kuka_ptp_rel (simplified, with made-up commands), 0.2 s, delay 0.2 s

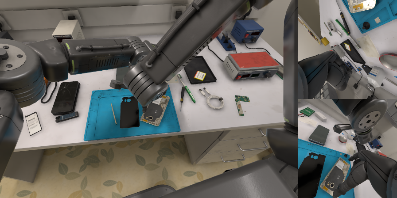R joints 137 16 -136 135 78 -69 151, 410 -114 108, 5 6 -100, 78 -63 0, 61, tips 13 -11 103, 13 89 104, 5 37 63, -8 33 56, -18 32 50. L joints 98 -5 -112 68 92 -11 -83, 595 -241 132, 84 -45 -30, 54 74 40, 0, tips 17 -37 67, 15 -40 104, 5 -36 62, -8 -34 55, -18 -32 50. Torso joints 590. Base. Head -17 52. Camera 125 -23 493, 59 -18 -79, -29 -96 0

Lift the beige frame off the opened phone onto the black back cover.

R: PTP_REL {A1 0.04, A2 -0.01, A3 0.03, A4 -0.03, A5 0.08, A6 0.00, A7 -0.06}
R: GRIP(60.7)
L: PTP_REL {A1 -1.61, A2 2.39, A3 3.26, A4 -1.96, A5 11.34, A6 -12.25, A7 0.91}
